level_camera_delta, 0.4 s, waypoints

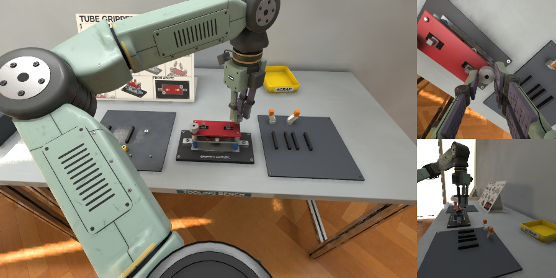R 82 342 416, 0 100 0, 78 0 62, 24. Base. Camera 1320, 0 73 68, 100 0 0

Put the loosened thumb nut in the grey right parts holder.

R500498500500390500491 B500500500
